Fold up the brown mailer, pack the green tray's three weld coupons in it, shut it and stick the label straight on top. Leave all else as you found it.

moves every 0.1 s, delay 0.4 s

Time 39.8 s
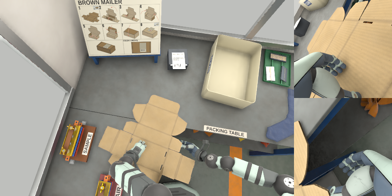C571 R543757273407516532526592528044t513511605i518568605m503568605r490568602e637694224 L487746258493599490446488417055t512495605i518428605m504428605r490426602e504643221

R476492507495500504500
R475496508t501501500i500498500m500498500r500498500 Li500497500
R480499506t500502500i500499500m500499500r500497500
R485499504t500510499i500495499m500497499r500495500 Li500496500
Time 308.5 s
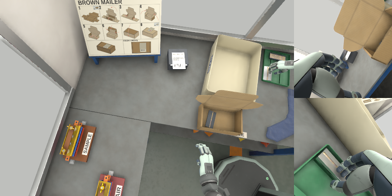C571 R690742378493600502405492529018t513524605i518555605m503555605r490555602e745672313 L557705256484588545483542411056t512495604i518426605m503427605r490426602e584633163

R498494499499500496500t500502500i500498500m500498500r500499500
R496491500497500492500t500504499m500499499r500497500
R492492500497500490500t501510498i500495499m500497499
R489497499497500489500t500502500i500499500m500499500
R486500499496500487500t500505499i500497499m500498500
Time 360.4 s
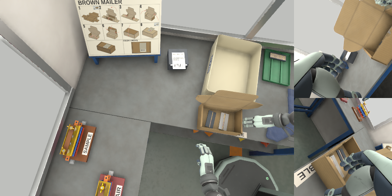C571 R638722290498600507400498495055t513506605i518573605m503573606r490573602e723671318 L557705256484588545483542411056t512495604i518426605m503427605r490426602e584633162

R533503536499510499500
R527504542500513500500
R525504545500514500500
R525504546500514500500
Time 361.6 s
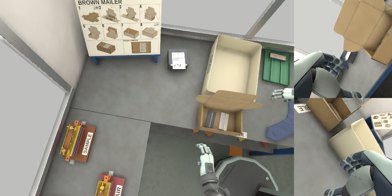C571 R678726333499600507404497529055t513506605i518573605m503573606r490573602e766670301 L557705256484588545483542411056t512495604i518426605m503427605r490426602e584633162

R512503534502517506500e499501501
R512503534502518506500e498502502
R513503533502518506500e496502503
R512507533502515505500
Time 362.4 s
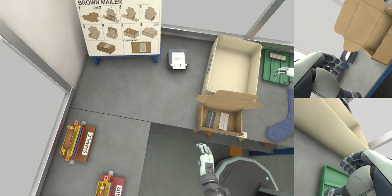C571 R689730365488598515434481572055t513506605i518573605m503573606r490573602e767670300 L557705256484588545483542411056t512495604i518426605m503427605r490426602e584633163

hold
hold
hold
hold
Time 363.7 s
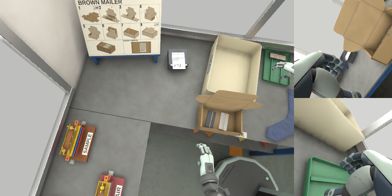C571 R691735373487598517439479577055t513506605i518573605m503573606r490573602e763671302 L557705256484588545483542411056t512495604i518426605m503427605r490426602e584633163

R498502488
R497499485
R496499484
R496498485t501498500
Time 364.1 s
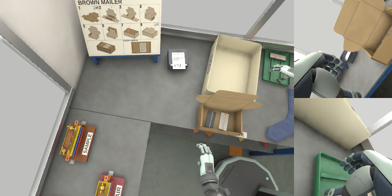C571 R690743372487598516439479577055t513506605i518573605m503573606r490573602e762672303 L557705256484588545483542411056t512495604i518426605m503427605r490426602e584633163

R496498487
R498496493
R501492500500501500500t502497500
R503484506498508500500t502498500
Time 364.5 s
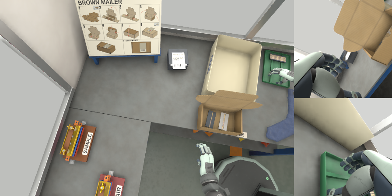C571 R689743367487598516439479577054t512507605i518573605m503573606r490573602e764672302 L557705256484588545483542411056t512495604i518426605m503427605r490426602e584633163

R504478510497515500500t501500500
R505480513497518500500t499501500
R507487517497518500500t499501500
R508493521497518500500
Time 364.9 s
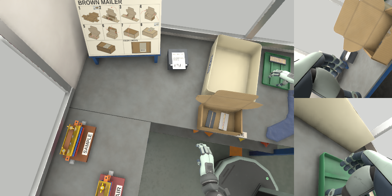C571 R689741365487598516441479578056t513505605i518573605m503573606r490573602e765671302 L557705256484588545483542411056t512495604i518426605m503427605r490426602e584633163

R510498523497518500500
R511500524497518500500
R511500525497518500500e479506511
R511499524497518500500
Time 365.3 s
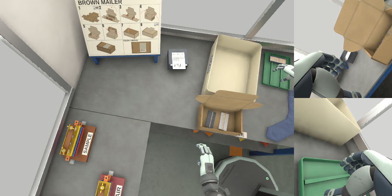C571 R692734373491599513467484593055t513505605i518573605m503573606r490573602e760671305 L557705256484588545483542411056t512495604i518426605m503427605r490426602e584633163

R512501523497518500500
R511499524497518500500
R511500524497518500500
R510499524497518500500
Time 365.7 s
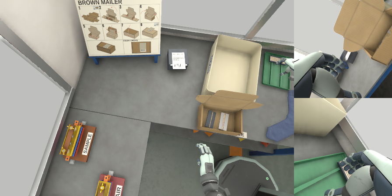C571 R696735384494599510493490599055t513505605i518573605m503573606r490573602e752673310 L557705256484588545483542411056t512495604i518426605m503427605r490426602e584633162

R510500522497517500500
R507499513499510500500
hold
hold
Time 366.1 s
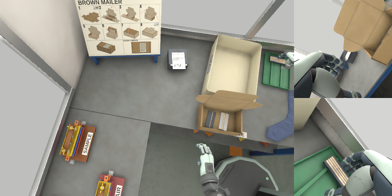C571 R701735395495600506521495598055t513505605i518573605m503573606r490573602e739673315 L557705256484588545483542411056t512495604i518426605m503427605r490426602e584633162

R501499498500500500500
hold
hold
R502510503499500500500
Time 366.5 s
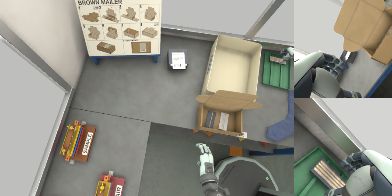C571 R703735399496600505529496596055t513505605i518573605m503573606r490573602e734673316 L557705256484588545483542411056t512495604i518426605m503427605r490426602e584633162

R505520507
R504519506499500500500
R502513502
R501508499
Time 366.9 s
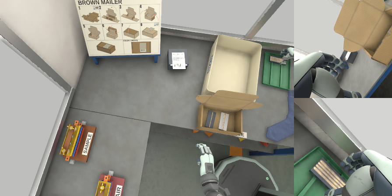C571 R703736399496600505529497596055t513505605i518573605m503573606r490573602e733674316 L557705256484588545483542411056t512495604i518426605m503427605r490426602e584633162

R500506498
hold
hold
hold
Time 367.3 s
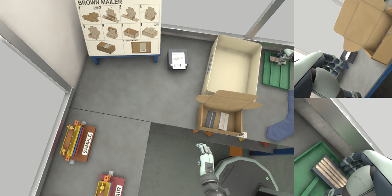C571 R704744401496600503529498596055t513505605i518573605m503573606r490573602e730677317 L557705256484588545483542411056t512495604i518426605m503427605r490426602e584633162

hold
Rm501500500
R501499498
hold
hold
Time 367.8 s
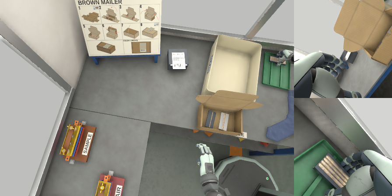C571 R704745401496600503529498596055t513505605i518573605m503573605r490573602e729677317 L557705256484588545483542411056t512495604i518426605m503427605r490426602e584633162

hold
R501498499t500503500i500496500m499496500r500497500
Rt500507500i500493500m499493500r500493500
Rt500509500i500490500m500490500r500490500
Rt500511500m500495500r500490500
Rt500499500i500499500m500499500r500495500
Rt500508499i500497500m500499499r500499500
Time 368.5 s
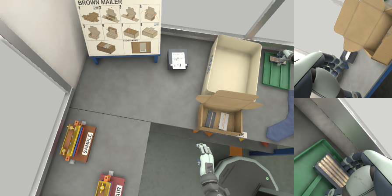C571 R705745401496600503529498596049t513508605i518569605m503569606r490570602e730677317 L557705256484588545483542411056t512495604i518426605m503427605r490426602e584633162

Rt501517497i500493499m500496499r500498499
Rt501523495i500489498m500494498
hold
Rt500523495i500487497m500492498
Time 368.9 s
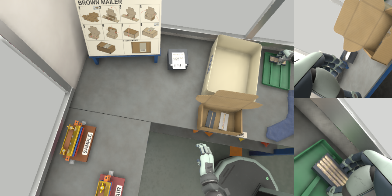C571 R705745401496600503529498596043t513510605i518565605m503566606r490564603e729677317 L557705256484588545483542411056t512495604i518426605m503427605r490426602e584633162

Rt500522495
hold
R500496498i499487498
R500493498
R500490497
R499488495
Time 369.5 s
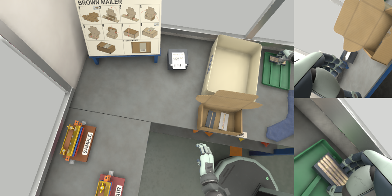C571 R704745401496600503529498596040t513513604i518565605m503565605r490565602e729677317 L557705256484588545483542411056t512495604i518426605m503427605r490426602e584633162

R499488495
R500491497
R500496498
R500498498
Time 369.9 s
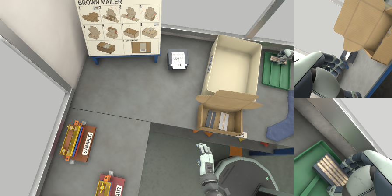C571 R704742401496600503529498596040t513513604i517565605m503565605r490565602e731676317 L557705256484588545483542411056t512495604i518426605m503427605r490426602e584633162

hold
R498492489500497500500
R495482473500491500500
R493478465501486500500
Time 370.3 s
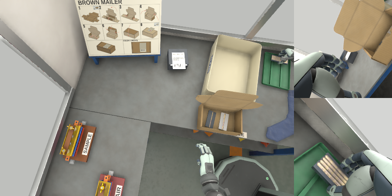C571 R704741400496600503529498596040t513513604i517565605m503565605r490565602e731675317 L557705256484588545483542411056t512495604i518426605m503427605r490426602e584633162

R493484468501483500500
R492491473500481500500t499522495m501492499
R491495477500481499500
R490495477500481499500
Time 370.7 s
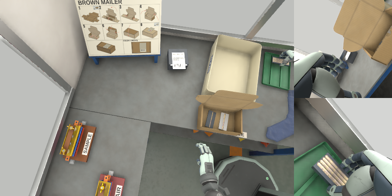C571 R702735392496600503518498598040t513513604i517565605m503565605r490565602e742672314 L557705256484588545483542411056t512495604i518426605m503427605r490426602e584633162

R490495476500481500500
R491495475500481500500
R492495475501481499500
R492494476501481499500
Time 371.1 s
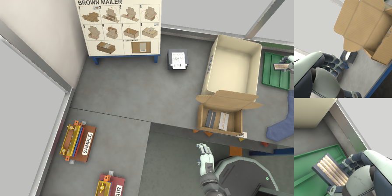C571 R698733381496600503489497599040t512513604i517565605m503565606r490565602e753671309 L557705256484588545483542411056t512495604i518426605m503427605r490426602e584633162

R491494476500482499500
R492494476500482499500
R493494477500481500500
R493494477500481500500
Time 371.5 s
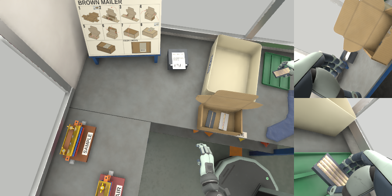C571 R694731370497600503459496591040t512512604i517565605m503565606r490565602e760670305 L557705256484588545483542411056t512495604i518426605m503427605r490426602e584633162

R492494477501481499500
R491495476501481499500
R491495476500482499500
R490495476500482500500
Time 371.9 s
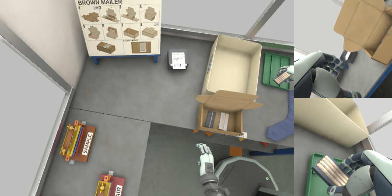C571 R691730361497600502437496578040t512512604i517565605m503565606r490565602e764670302 L557705256484588545483542411056t512495604i518426605m503427605r490426602e584633162

R490495476501481500500
R491496476501481499500
R491495476500482499500
R491495476500482499500
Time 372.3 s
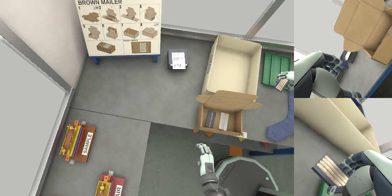C571 R687728350498600503416496554040t512512604i517565605m503565606r490565602e766670300 L557705256484588545483542411056t512495604i518426605m503427605r490426602e584633163

R490496476501481499500
R489496475501481499500
R489495474500483499500
R486495469500485500500
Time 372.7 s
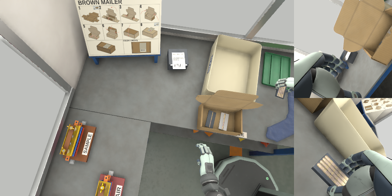C571 R683727342498600503405497532040t512512604i517565605m503565606r490565602e766670300 L557705256484588545483542411056t512495604i518426605m503427605r490426602e584633163

R481495462501488500500
R478495457501491500500
R476495456501492500500
R476495457501492500500
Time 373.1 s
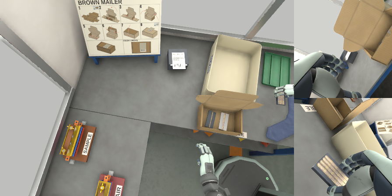C571 R678726330498600504400498506040t512512604i517565605m503565606r490565602e765670302 L557705256484588545483542411056t512495604i518426605m503427605r490426602e584633163

R476495456501492500500
R474495457501492501500e473504516 Le499501502
R472494459501492501500
R468496464500494500500
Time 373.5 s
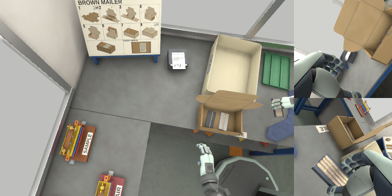C571 R668724312498600505400498493040t512512604i517565605m503565606r490565602e760669305 L557705256484588545483542411056t512495604i518426605m503427605r490426602e584633163

R460495473501500500500
R455496484501506500500
R453497495500511500500
R452497501500514501500
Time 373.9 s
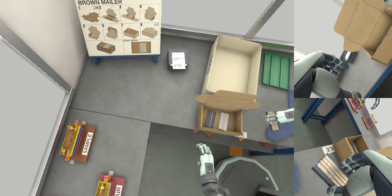C571 R655723294497600506402498482040t512512604i517565605m503565606r490565602e745671313 L557705256484588545483542411056t512495604i518426605m503427605r490426602e584633163

R452497505500514501500t501523495m500492498
R453498508500514501500e449500498
R454499511500514500500e451501494
R455499513499514500500e455500491
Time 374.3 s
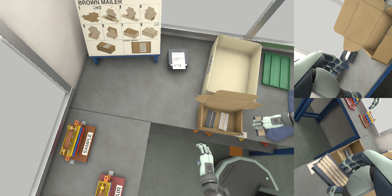C571 R634722291498600507400498496040t512512604i517565605m503565606r490565602e720670318 L557705256484588545483542411056t512495604i518426605m503427605r490426602e584632163

R455498517498515501500
R467499514498511501500
R485499507499505501500
hold
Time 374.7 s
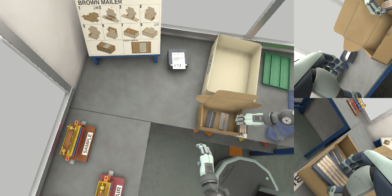C571 R614722295500600505402499517040t512512604i517565605m503565606r490565602e699670315 L557705256484588545483542411056t512495604i518426605m503427605r490426602e584632162

hold
hold
hold
hold
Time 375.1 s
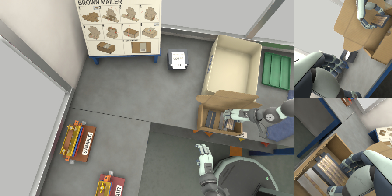C571 R604723299500600503404499528040t512512604i517565605m503565606r490565602e691669313 L557705256484588545483542411056t512495604i518426605m503427605r490426602e584632162

R502499500
R502498501
hold
hold
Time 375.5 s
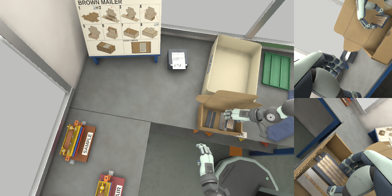C571 R604723299499600503404498527040t512512604i517565605m503565606r490565602e692669313 L557705256484588545483542411056t512495604i518426605m503427605r490426602e584632162

hold
R503511503501500500500
R505523506
R504529505
R502530502e501519499
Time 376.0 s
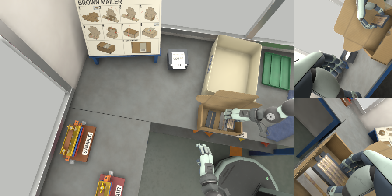C571 R605723300499600503404498527040t512512604i517565605m503565606r490565602e692669313 L557705256484588545483542411056t512495604i518426605m503427605r490426602e584632162

R501531499e500521498
R501528499e501519498
R501521499
R502515499t501517497i500490498m500494498r500498500 L502500498
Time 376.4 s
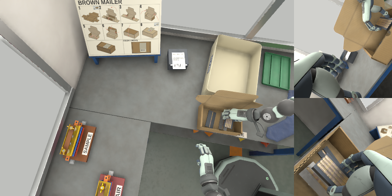C571 R605735302500600504404498527040t512512604i517565605m503565606r490565602e694676314 L557705256484588545483542411056t512495604i518426605m503427605r490426602e584633162

R501505499t500506500i500497500m500498500r500499500 L503499490500499500500
Rt500499500i500501500m500501500r500501500 L503499482
R502500499 L503499477500498500500
R502497499i500501500m500501500r500501500 L504499477
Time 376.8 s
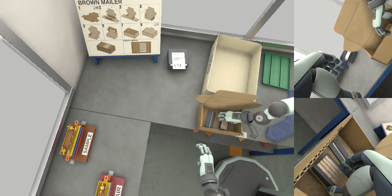C571 R605745302499600504404498528040t512512604i517565605m503565606r490565602e694682313 L557705256484588545483542411056t512495604i518426605m503427605r490426602e584632162

R501480499t500499500i500501500m500501500r500502500 L504499478500499500500
R501460498500499501500t500497500i500503500m500503500r500503500 L504499478500499500500
R501452496500498502500t500494500i500506500m500506500r500507500 L504499478500498500500
R502454493i500506500m500507500r500507500e498479502 L504499478
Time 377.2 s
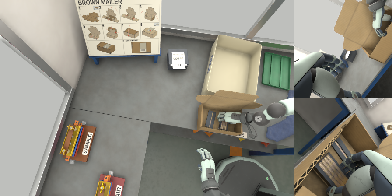C571 R606745301499600504404498527044t512510605i517567605m503566606r489566602e694681313 L558705247483588545485543411056t512495604i518426605m503427605r490426602e585631155

R501465482499499501500r500504500e493487499 L504499478499499501500
R500478470499498501500t500499500 L504499478499498500500
R499489460499498501500 L504500478500498500500
R499495454499499501500 L504500478
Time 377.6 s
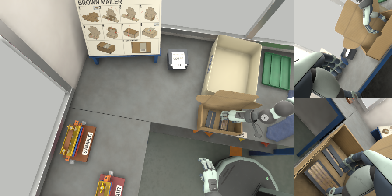C571 R606727300497600504403496526054t512506605i517572606m503572606r489572602e694672314 L559705238482588545487543411056t512495604i518426605m503427605r490426602e588630146

R499497451499499502500e474487488 L503499477500499500500
R500498451500498502500e473479485 L504499479500498500500
R501498452499498501500e472478482 L503499487
R500498455499499501500m501499500e472477479
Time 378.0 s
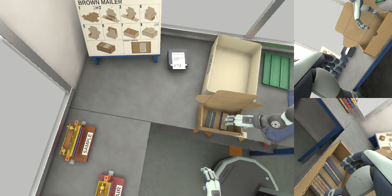C571 R605721284496600503403495524056t512505605i517573605m503574606r489574602e688669311 L560705228481588544489542410056t512495604i518426605m503427605r490426602e591629139

R501500474e483485486
R501499491e495493495
Rm500500499
R502500501
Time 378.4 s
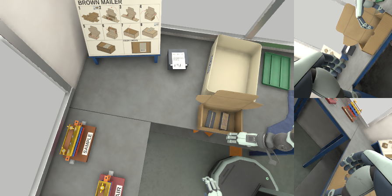C571 R605720263494600502403493521056t512505605i517573605m503574606r489574602e676659304 L561705222480588544490543410056t512495604i518426605m503427605r490426602e594629134

hold
hold
B500502498
B502506492
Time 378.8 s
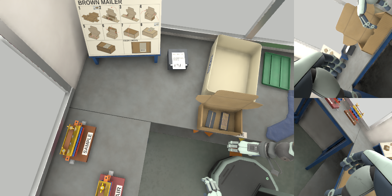C571 R604720261493600502403493522056t512505605i517573605m504573605r489574602e674657302 L561705223480588543490542410056t512495604i518426605m503427605r490426602e594629134

B504513483
B506520473
B508528464
B510534457
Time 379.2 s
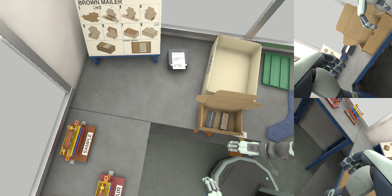C571 R604720261493600502403493522056t512505605i517573605m504574605r489574602e674657302 L561705223480588544490542410056t512495604i518426605m503427605r490426602e592629135

R500499499 B512539449
B514543443
B516548437
B518553430
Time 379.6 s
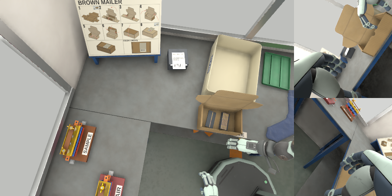C571 R602720264494600502406493532056t512505605i517573605m504574605r489574602e676657297 L554705231485588545480542412056t512495604i518426605m503427605r490426602e577629140

B519556426
B519558423
B520560421
B521561418
